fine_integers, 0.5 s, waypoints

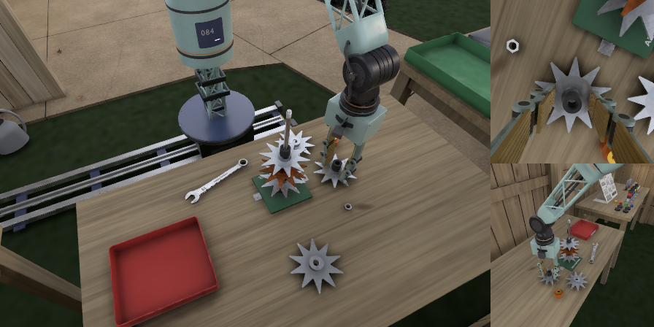R 969 116 40, 0 0 -100, -96 -28 0, 58. Camera 1362 -327 741, -58 21 -79, 39 92 -4
96948,11634,4037,25089,-18866,-28,5823

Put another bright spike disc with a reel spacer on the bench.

96311,6480,15867,25101,-18876,-19,5823
